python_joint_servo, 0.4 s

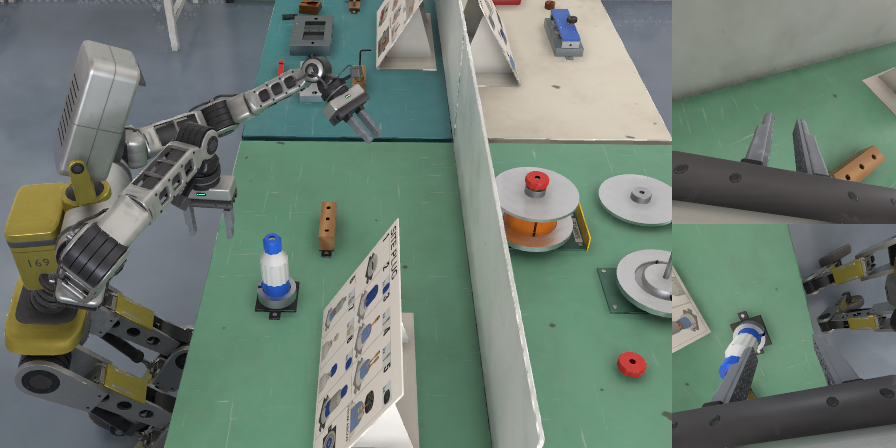R joints 159 39 -118 108 -37 96 162, 306 -160 233, 0 0 -100, -97 23 0, 64. L joints 84 32 -43 55 -94 73 -30, 680 212 180, 57 -59 -57, -72 -70 0, 23. Torso joints 242. Base. Camera 442 -1343 1214, 7 76 -64, 99 -11 -2
right.servo_j([2.771, 0.680, -2.064, 1.894, -0.647, 1.670, 2.823])
right.gripper.move(0.064)
left.servo_j([1.462, 0.558, -0.748, 0.961, -1.644, 1.278, -0.532])
left.gripper.move(0.023)
torso.move(0.242)
base.move(0.000, 0.000, 0.000)

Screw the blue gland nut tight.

finish()
